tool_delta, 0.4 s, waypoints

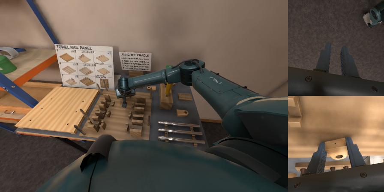R -120 503 449, -11 89 44, -97 0 -25, 38. L -481 362 21, 0 100 -1, 90 0 -43, 20. Base. Head -20 48. Camera 528, 0 74 67, 100 0 0

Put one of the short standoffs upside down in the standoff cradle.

R497511457492501517462 B500500500
